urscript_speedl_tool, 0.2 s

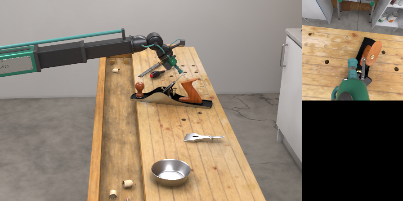R 140 797 2126, 63 77 8, 34 -18 -92, 40. Camera 1866, 0 40 92, 100 -1 0

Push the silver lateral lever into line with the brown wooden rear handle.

speedl(in_tool([-0.005, 0.027, 0.029, 0.00, 0.00, 0.00]), a=5)
rq_move(0)
